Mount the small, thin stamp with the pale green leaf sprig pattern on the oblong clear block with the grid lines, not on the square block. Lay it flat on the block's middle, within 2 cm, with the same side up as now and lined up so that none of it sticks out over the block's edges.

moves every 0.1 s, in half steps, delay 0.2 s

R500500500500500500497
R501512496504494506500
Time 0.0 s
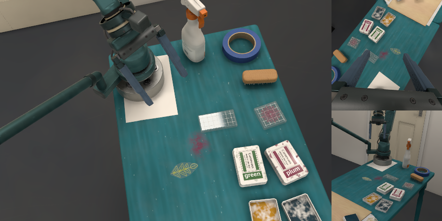C562 R484647337544579458423509437080

R502532490508482512496
R505556481516468519500
R507576472522454521497
R509588467523444518500
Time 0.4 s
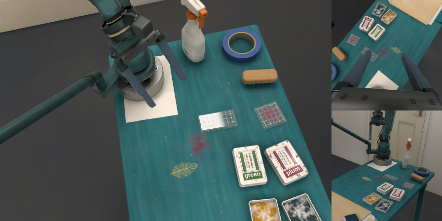C562 R484652336543583465428508431073

R509594467522438509497
R509594465520436499500
R509594465514436491496
R512594464508436484500
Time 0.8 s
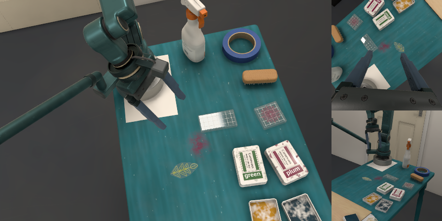C562 R486666330544589490453514413067

R512594464503438475497
R513594462497440469500
R512594459491442464500
R512590459484446459500
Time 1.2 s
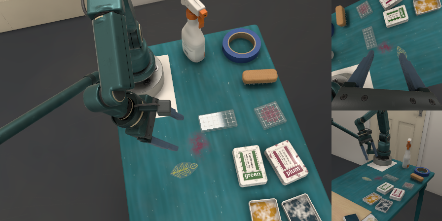C562 R488682324554583512488521403060

R512588459477452459500
R511576466475462460500
R509564471476472467500
R505542481482482476500
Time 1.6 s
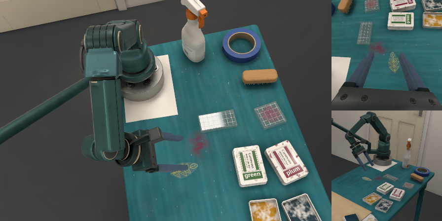C562 R490696318567571521520510403060

R503524488
hold
hold
R500500500
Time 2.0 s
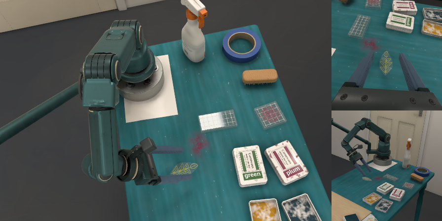C562 R491701315573565522528500404060

hold
R500502500
R500514500
R502528501
R502536501
R502538501
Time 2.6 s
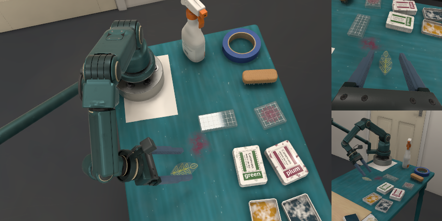C562 R491702315573565521528500404060

R500532500
R500526500
R500518500
hold
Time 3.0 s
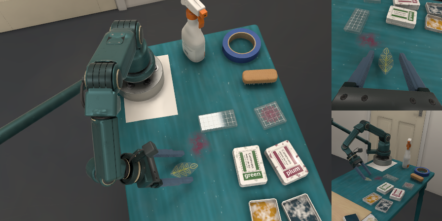C562 R491708315573565522528500404060

hold
R500502500
R500502500500500500476
hold
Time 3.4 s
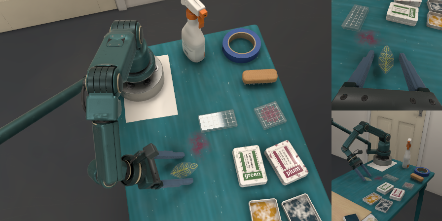C562 R491710315573565521528500404060

hold
hold
R500498500
R500492500500500500495
R500484500
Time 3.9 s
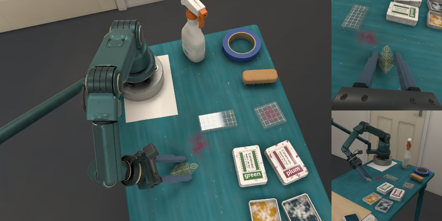C562 R491710315573565521528500404040

R501474503
R504464506
R508458514
R510460517500498500500
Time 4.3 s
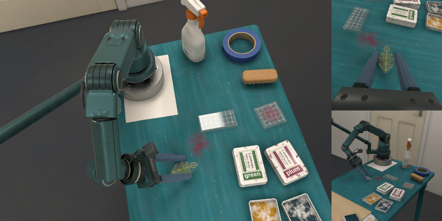C562 R491707316573565521528500404040

R509472514
hold
hold
hold
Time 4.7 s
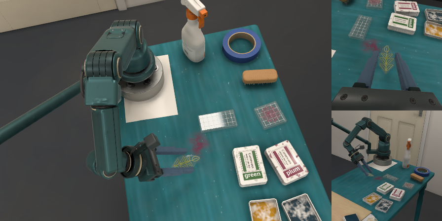C562 R492702318572566522529500404040

R501498503
R512494513500502500500
R527490530500506500500
R546490552500508500500
R562490572500510500500
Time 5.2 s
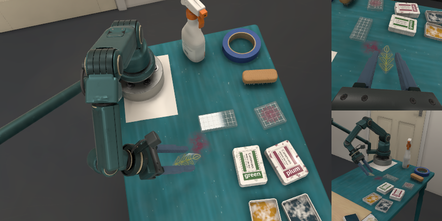C562 R494701320573565521528500404040

R572494591500512500500
R573498600500512500500
R567506602501512498500
R558514594501510498500
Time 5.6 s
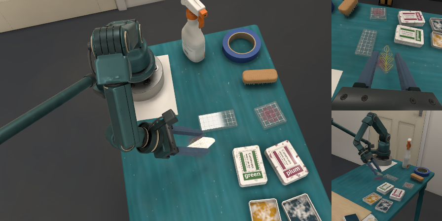C562 R505699333574566516521500402040

R541520576502508501500
R528522554502506501500
R515518532
hold
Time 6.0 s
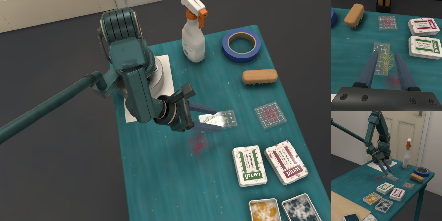C562 R513702346574566512516500401040

hold
hold
hold
R502506501
R501512503500502500500
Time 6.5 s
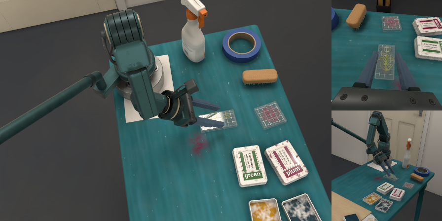C562 R514703348575566512516500401040

R503518503
R501518503
R502514501
R500510500
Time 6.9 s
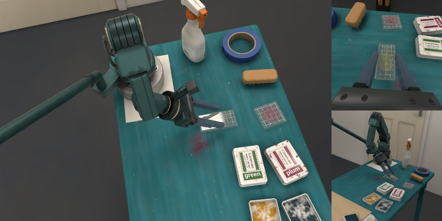C562 R514706348575565511515500401040

hold
hold
hold
R500500500500502500515
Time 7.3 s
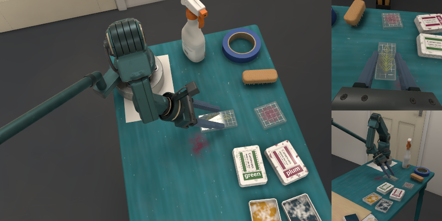C562 R514707348575566511515500401040

hold
hold
hold
hold
R500492500
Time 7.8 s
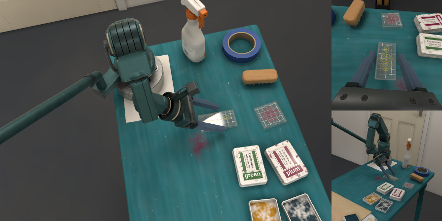C562 R514707348575566511514500401055

R498480499500500500513
R492456499
R484434498500498500525
R474416496
R467414496
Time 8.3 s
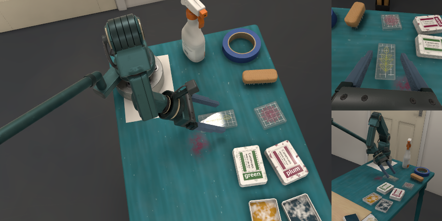C562 R514703348575565511514500401079

R474436496
hold
R494488500500500500500
hold
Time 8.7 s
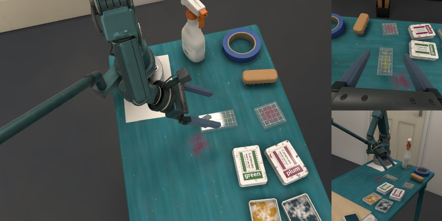C562 R509690348575566511515500401080

hold
hold
hold
hold
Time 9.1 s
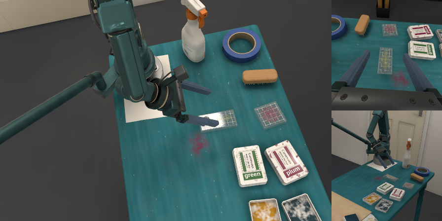C562 R509690348575566511515500401080

hold
hold
hold
hold
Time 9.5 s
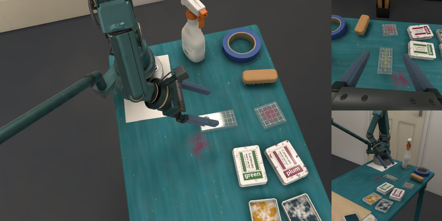C562 R509690348575566511515500401080

hold
hold
hold
hold
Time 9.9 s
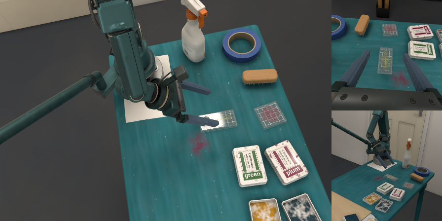C562 R509690348575566511515500401080

done
